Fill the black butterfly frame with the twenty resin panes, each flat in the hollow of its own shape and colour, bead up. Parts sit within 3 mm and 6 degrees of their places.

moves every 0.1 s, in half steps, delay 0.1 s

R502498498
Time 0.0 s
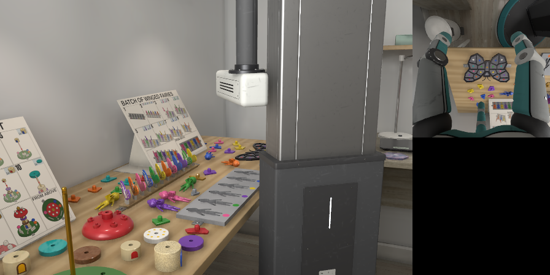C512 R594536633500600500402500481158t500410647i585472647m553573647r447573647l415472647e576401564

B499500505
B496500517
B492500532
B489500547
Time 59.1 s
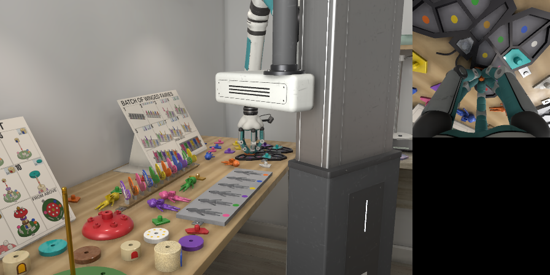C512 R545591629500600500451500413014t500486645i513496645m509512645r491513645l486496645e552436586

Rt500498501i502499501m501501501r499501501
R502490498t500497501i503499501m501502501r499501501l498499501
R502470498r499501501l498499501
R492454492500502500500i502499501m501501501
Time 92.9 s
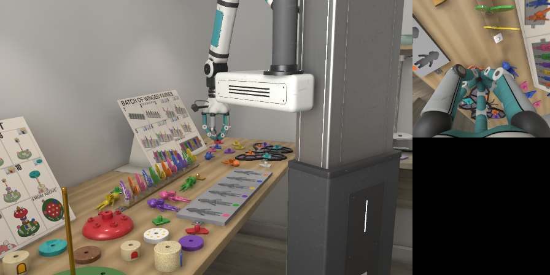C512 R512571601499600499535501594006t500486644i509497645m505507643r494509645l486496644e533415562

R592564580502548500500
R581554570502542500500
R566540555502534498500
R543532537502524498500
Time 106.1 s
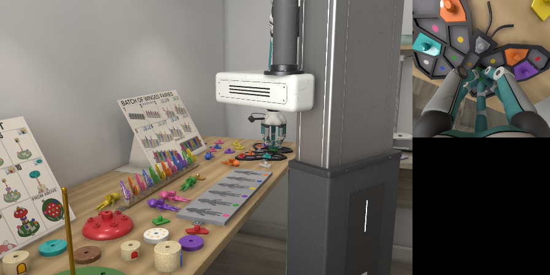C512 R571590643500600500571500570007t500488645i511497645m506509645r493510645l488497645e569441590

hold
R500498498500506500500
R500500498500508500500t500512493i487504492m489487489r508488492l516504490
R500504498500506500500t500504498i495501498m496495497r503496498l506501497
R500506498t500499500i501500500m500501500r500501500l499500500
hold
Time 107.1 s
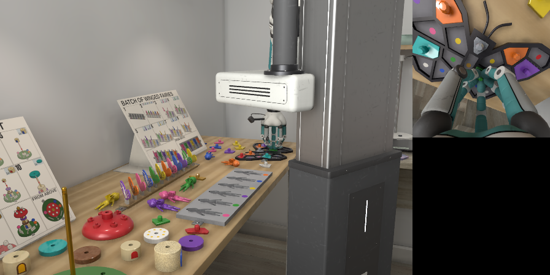C512 R571591643500600500574500567011t500487645i512496645m508511645r492512646l486496646e569441590

hold
Ri502499501
Rt500498501
Ri503499501l501500500
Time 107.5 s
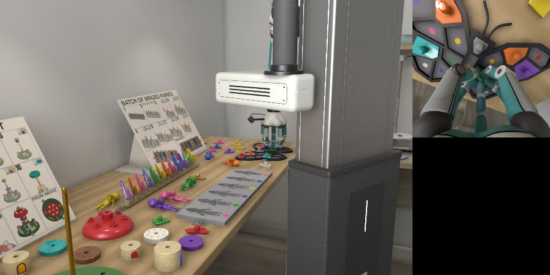C512 R571591644500600500574500567013t500485644i512496644m508511644r491512645l485495645e569442590

Rt500496503i504499503m502503503r499502502l498499502
Rt500500502i500500502m500500502r501499501l501500501
Rt500502502r502498501l502501501
Rt500505500i496501500m498497500r503496500l504501500
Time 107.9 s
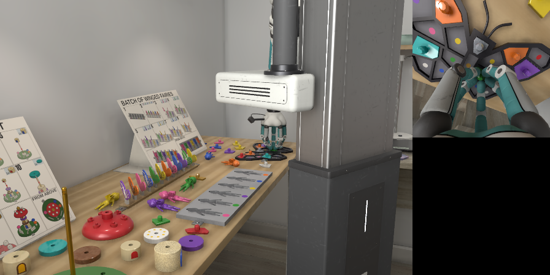C512 R571591643500600500574501567017t500483646i515495646m509513646r490513646l484495646e569442590

R502496498t500504500m498496500r501499500l504501500
Rt500502498i497501498m498498498r503497497l503501498
R500498498t500507495i491503494m495493494r506491493l509503494
Rt500510493i486505490m492489491r509487490l514505491
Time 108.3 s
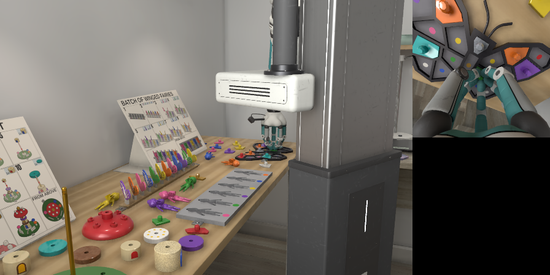C512 R571591643500600500574500567011t500487647i512496647m508510647r492511647l487496647e569442590

R500494498t500510494i486505491m492489492r509487491l514505491
R500488498r509487491
R500488498
hold
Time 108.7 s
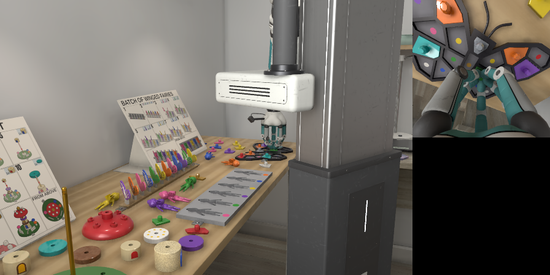C512 R571590643500600500574500567008t500488645i511496645m507509645r493510645l488496645e568441590

hold
hold
R502500500
R504502499500502500500t500507496i490504494m494492494r506490493l510503494
R502506498t500502499i496501498m498497498r502496498l504501498
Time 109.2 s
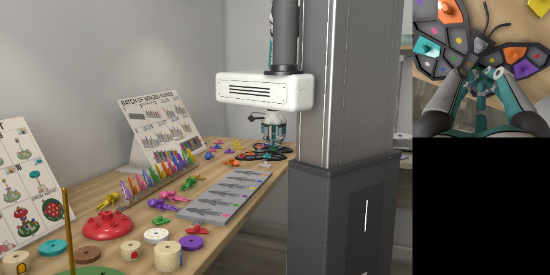C512 R571590643500600500574500567008t500488645i511496645m507509645r493510645l488496645e569441590

R502508498t500499500i501500500m500501500r500501500l499500500
hold
R500500498t500499500m500501500r500501500
Ri501500500m501501500r500501500l499500500
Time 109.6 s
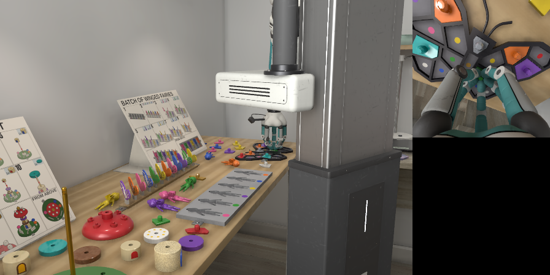C512 R571591643500600500575501566011t500486646i512496646m507511645r492512646l486496646e569442590

Rt500499499r499501499
Ri501499499l499499499
Rt500501500i500500499m500499500r500499500l501500500
R502484498t500497501i504499501m502502501r498502501l498499501
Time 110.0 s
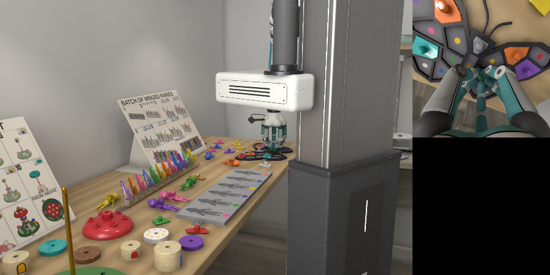C512 R571591643500600500575501566013t500485645i513496645m508512645r491512645l486495645e569442590

R502462498t500496501m502503501l497499501
R488460482500504500500t500496501i504499502r498503501
R466476459500506500500m502502501
R443492437500508500500i502499500
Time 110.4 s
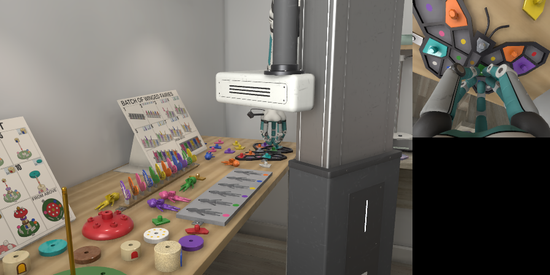C512 R569585641500600500576501565019t500482646i517495646m510514646r490515646l483494646e568437588

R426496418500512500500m501501500
R418498408500514500500t500499500l499500500
R417498406500512500500
R419498406500512500500
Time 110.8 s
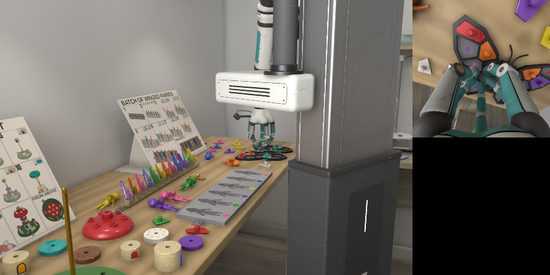C512 R553585623500600500581500558021t500481646i518494646m511515646r489515647l482494646e558430583

R419498406500514500500
R419500406500514502500
R418500408498512502500
R418498408498512500500
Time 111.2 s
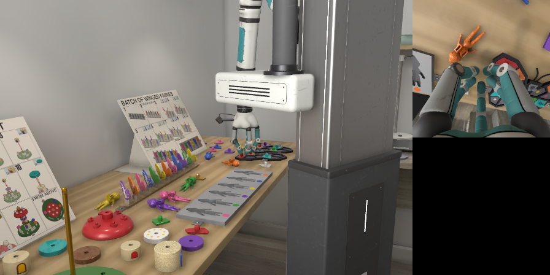C512 R534585602500600501587500549022t500481646i518494646m511515646r489515647l482494646e545425577

R419498408500514500500
R419498406500514502500
R419498408498514502500
R418494408498514502500
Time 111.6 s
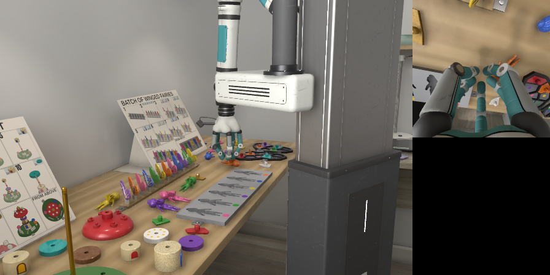C512 R515585582500600501591500541022t500481646i518494646m511515646r489515647l482494646e528422567

R418492408498512500500
R426490418500512500500
R439490432500510500500
R458494452498508502500
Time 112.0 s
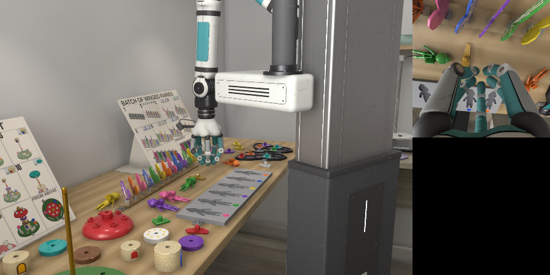C512 R498583563501600501595499532022t500481646i518494646m511515646r489515647l482494646e514421553

R477496472
R491498488
hold
R500498500500500500500
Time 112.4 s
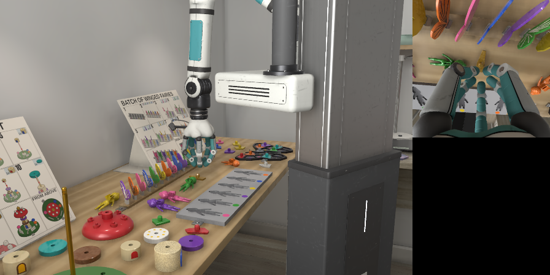C512 R493583558500600500596500529022t500481646i518494646m511515646r489515647l482494646e510420547

hold
hold
hold
hold
hold
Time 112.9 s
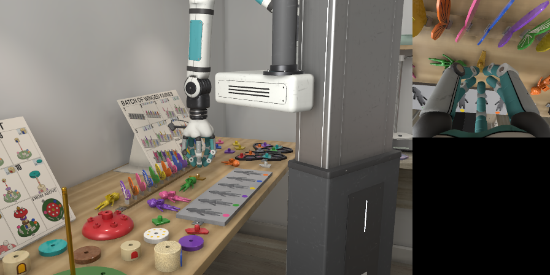C512 R493583558500600500596500529022t500481646i518494646m511515646r489515647l482494646e510420547

R504498501
hold
R504500501
hold
hold
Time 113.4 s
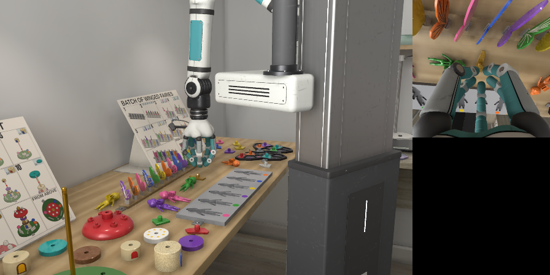C512 R494583558500600500596500529022t500481646i518494646m511515646r489515647l482494646e510420547

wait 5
R502502500509500512500
R500504500516500523500
R500502500508498519500
R500500500496498511500
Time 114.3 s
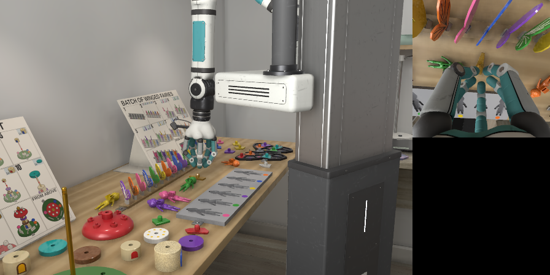C512 R493584558492599506595506530022t500481646i518494646m511515646r489515647l482494646e510420547

R500502500491498506500
R502506502492498502500
R504524499496500501500
R504538499
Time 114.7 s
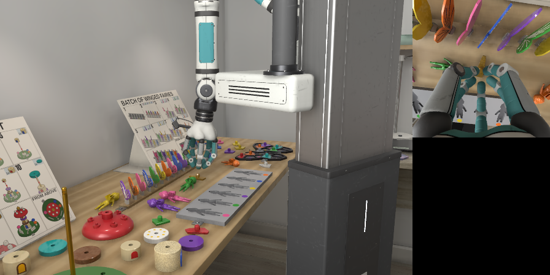C512 R492585558487599502594512531022t500481646i518494646m511515646r489515647l482494646e511421550

R502532502
R502518500500500498500
R506508499498500492500
R510502500499500486500
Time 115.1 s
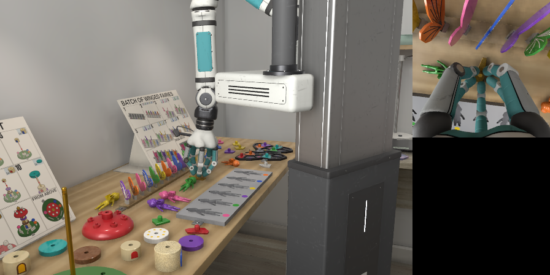C512 R493591558487599501595512530022t500481646i518494646m511515646r489515647l482494646e507428553

R511500504503500485500
R509500502501500485500
R507500496499500488500
hold
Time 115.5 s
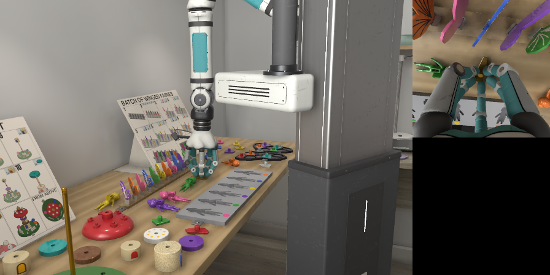C512 R495592559498600501595502530022t500481646i518494646m511515646r489515647l482494646e505428552

R498500498
R492502500
R492502500t500503500i498501500m498498500r502497500l503501500
Rt500504500i496501500m497497500r503496500l504501500
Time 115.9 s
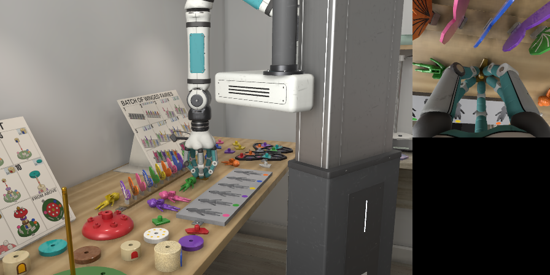C512 R494593558500600501595499530022t500481646i518494646m511515646r489515647l482494646e504429551

Rt500504500m497497500
Rt500505500i501500500m497496500r503496500l504501500
Rt500499500i501500500m497496500l504501500
Rt500503498i495501498m498497498r502497498l503501498
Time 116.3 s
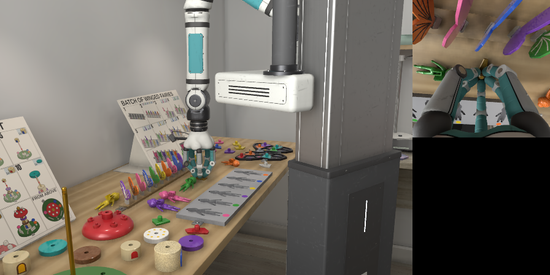C512 R493593558500600501595499530013t500485647i516495647m508512647r492511647l486495646e504429551

Rt500509494i485504492m493490492r506491493l510503493
Rt500515491i478507486m489485486r511484486l518506487
Rt500516491i479507486m489483486r512483486l519507487
Rt500513493i483505489m492487490r509487489l515506490
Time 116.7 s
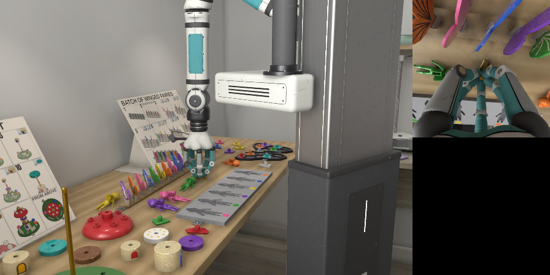C512 R493593558500600501595499530007t500486645i513496645m506510645r494508644l490496644e504429551

Rt500510495i486503492m494490493r507490492l511505493
Rm494489493
hold
R505484503498496500500r507489492
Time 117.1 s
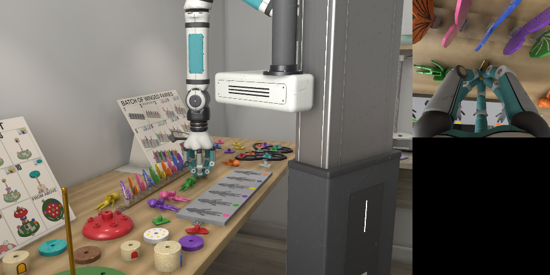C512 R493593558500600501595499530007t500487646i514496645m506510645r495508644l490496644e504429551

R510460508498490500500
R520452518498478500500
R532464532498460500500
R543480546498444500500m494489493
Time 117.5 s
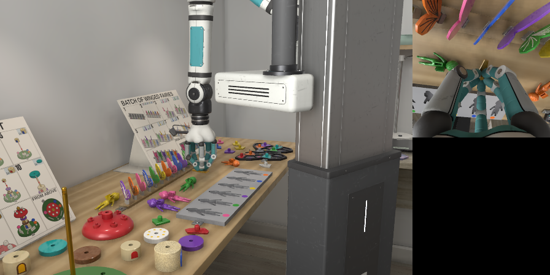C512 R495586560500600501592500539007t500487646i514496645m506510645r495508644l490496644e509423550

R552490556500434500500t500512493i483503490m493487491r508487490l514505491
R556496559500428500500t500513492i481504488m492485489r509485488l516506489
R558500558500426500500t500515491i479505487m491483488r511483487l518507487
R558500558500426500500
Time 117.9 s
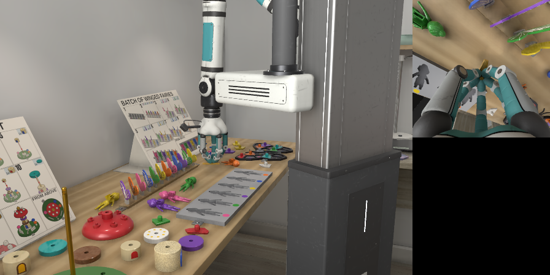C512 R506584572500600500564500577007t500487646i514496645m506510645r495508644l490496644e519421559

R556498559500426500500r510484487
R556498559502426500500
R558500558502428500500
R558500558500428500500
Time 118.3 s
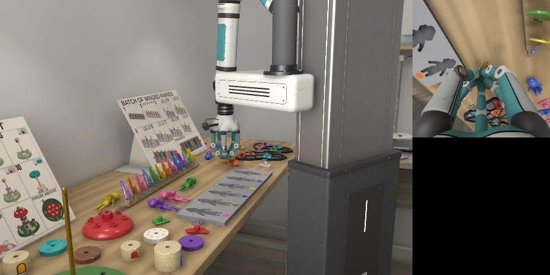C512 R518584585500600500514500599006t500487645i513496645m506510645r495508644l490496644e530421567

R557498561500426500500
R556498559502426500500
R556498559502428500500
R556498559502428498500
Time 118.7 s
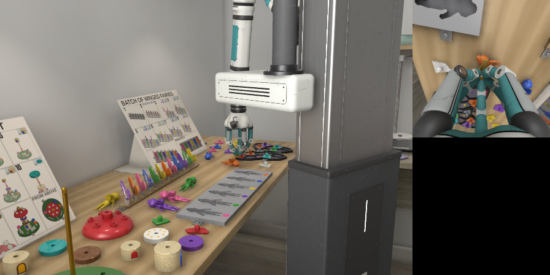C512 R531584598499600500459500591006t500487645i513496645m506509645r495508644l490496644e541423574

R556498559502426498500
R556500557500426500500
R556500559500428500500
R556498559502428500500
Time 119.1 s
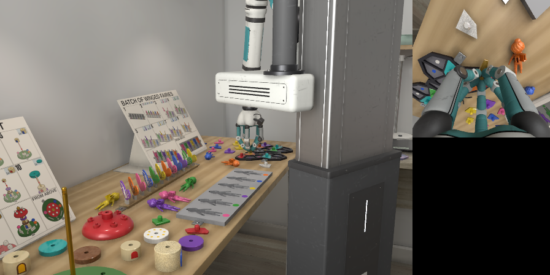C512 R543584611499600499417500555006t500487645i513496645m506509645r495508644l490496644e551425579

R556498557502428500500
R556498557502428500500i479504486m492484488r510483487
R556498559502428498500
R551500554500434498500
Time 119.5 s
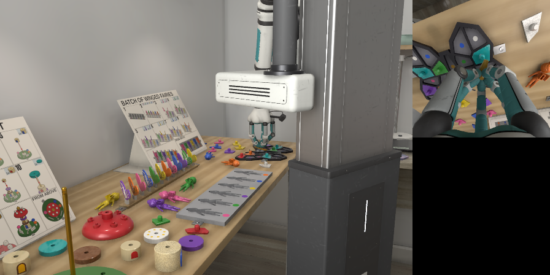C512 R556584625499600500400499503006t500487645i513496645m506509645r495508644l490496644e559428582

R543504546500444500500
R532512532502458500500
R519520518502474500500
R508522508502486500500
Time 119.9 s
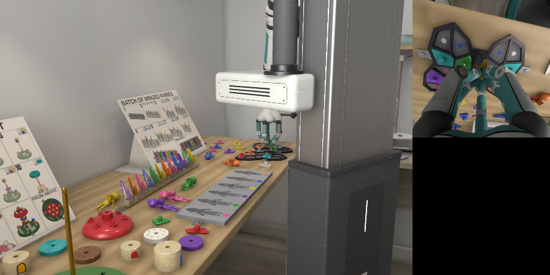C512 R566586635500600500408499461006t500487646i513496645m506509645r495508644l490496644e565433586

R505518503t500513492i482503489m495487491r507486489l514506489
R502510498t500510494i485502492m497489494r505489492l511505492
R500502498500500500500
R500498498
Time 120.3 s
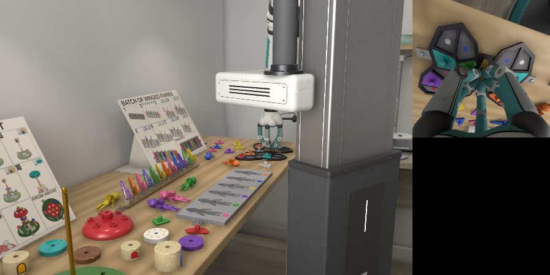C512 R567590636500600500410500456007t500487646i513496645m506509645r495508644l490496644e566437588

Ri485502491
hold
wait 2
R499498496
hold
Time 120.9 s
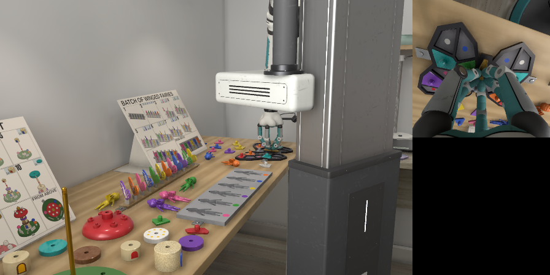C512 R567590636500600500410500456007t500487646i514495646m507509645r495508644l490496644e566437588

hold
hold
R498500500500502500500
R496502501500506500500t500508495i488502493m497492495r504491494l509504494
R498506500t500503498i496501498m499497498r501497498l503501498
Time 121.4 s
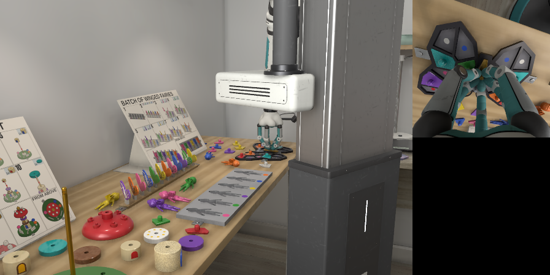C512 R566590636500600500410500457007t500487646i514495646m507509645r495508644l490496644e566437588

R500508498t500499500i501500500m500501500r500501500l499500500
hold
Rt500499500m501500500r499500500
Ri500500499m501500500r499500500l499500500
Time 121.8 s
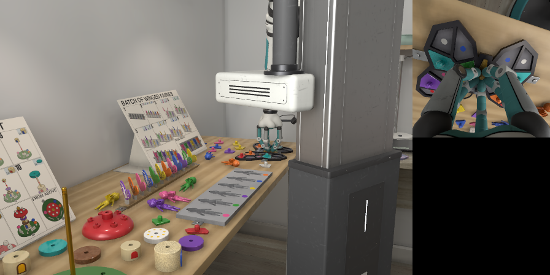C512 R566591636500600500409500458010t500485646i516495646m508511646r494509645l489496644e566439589

Rt500499500i501500500
R502494500i501499500m500501500r500501500
R502474500t500499500i501499500m501501500r499501500
R497458495500502500500t500499500m501502500r498502500l499500500
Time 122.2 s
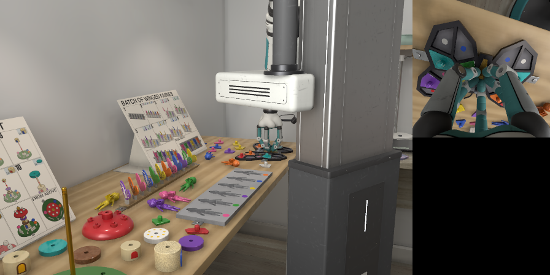C512 R566589636500600500409500458013t500484646i516494646m509512646r493510645l488496645e566437588

R483466471500510500500t500498500m502503500r497504501l497499501
R469486444500520500500i501500501m502503501l496499502
R453496420500530500500r497503502l496499502
R443498402500536500500t500499501r498502501l497499501
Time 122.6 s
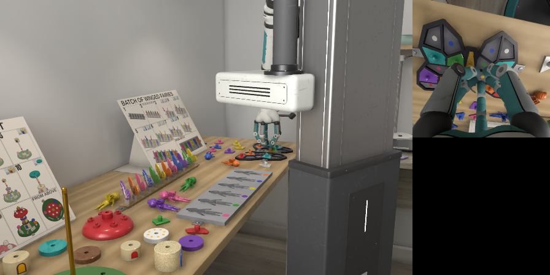C512 R561585628500600500405500468019t500482646i517494646m510514646r491513646l485495646e563431584

R439498395500538500500
R441498394500538500500
R441498394498540500500l499500500
R439498395498540500500
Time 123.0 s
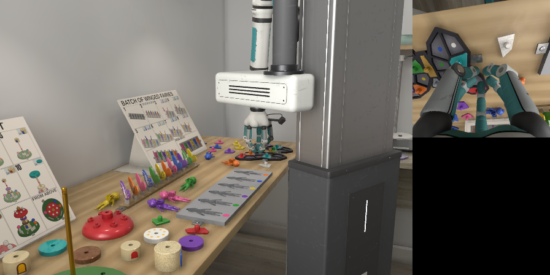C512 R548585605500600500400500497021t500481647i518494647m511515646r489515646l483494646e554425579

R440500397500540500500
R442500398500538502500
R451498411498534502500
R460498425498530500500
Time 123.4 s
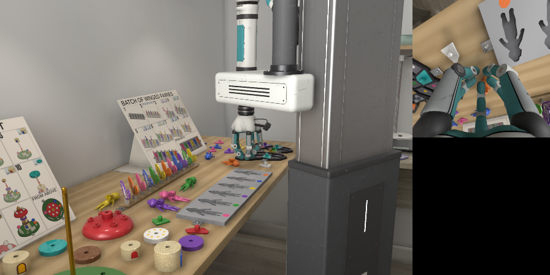C512 R534585583500600500403500526021t500481647i518494647m511515646r489515646l482494646e541421573

R459498429500528500500
R451498419500532500500
R442496407498536502500
R440496399498538502500
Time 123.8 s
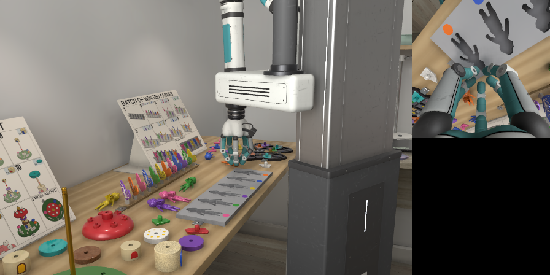C512 R524585565501600500412501548021t500481647i518494647m511515646r489515646l482494646e527421565

R439498393498542502500
R441500394500540502500
R442500398498538502500
R442498398498540502500
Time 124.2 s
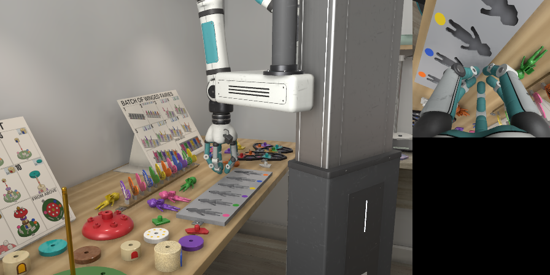C512 R510585542501600501431500572021t500481647i518494647m511515646r489515646l482494646e509420546

R440498399498540500500
R440498397498538500500
R440498399498538502500
R438498399498540502500
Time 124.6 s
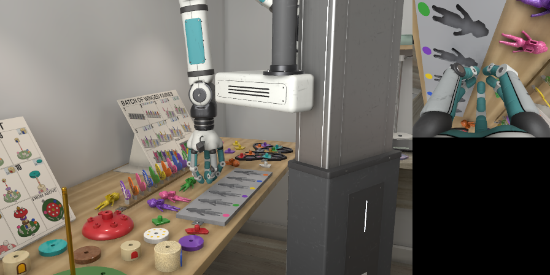C512 R496585519501600501455500589021t500481647i518494647m511515646r489515646l482494646e499420522

R438498399498540500500
R438496397498540500500
R435494396500538500500
R433494396500538502500
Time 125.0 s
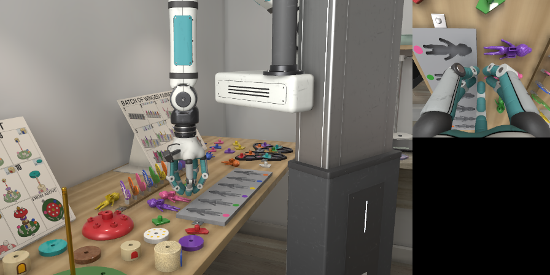C512 R484585497501600500484500599021t500481647i518494647m511515646r489515646l482494646e498421502

R433496394500542502500
R447498410498534500500
R460498433498526500500
R474498459498516500500
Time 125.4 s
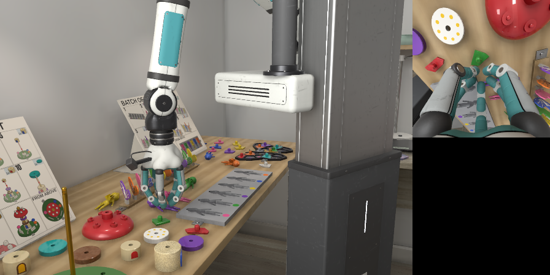C512 R470585476500600501511499599021t500481647i518494647m511515646r489515646l482494646e499424488

R487498478498508500500
R496498491
hold
hold
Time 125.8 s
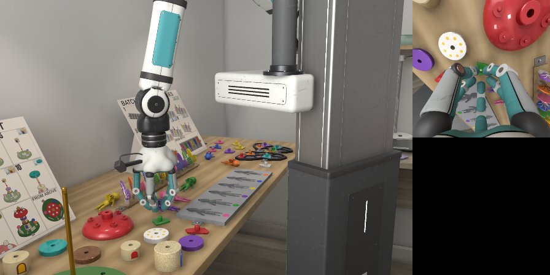C512 R468585472500600500517500599021t500481647i518494647m511515646r489515646l482494646e499425484

hold
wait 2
R501498504
hold
R503500503
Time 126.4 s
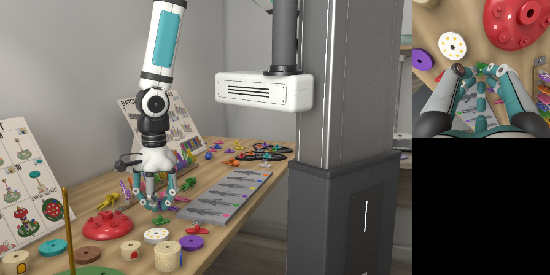C512 R468585472500600500517500599021t500481647i518494647m511515646r489515646l482494646e499425485

hold
hold
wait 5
R505504503
R507512505
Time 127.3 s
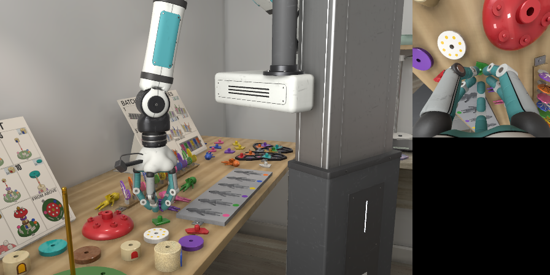C512 R468585472500600500517500599021t500481647i518494647m511515646r489515646l482494646e499425485

R505526505
R502536502t500503500i498501500m499499500r501499500l501500500
R502530500t500506500i495502500m497496500r503496500l504501500
R500516500i495502500
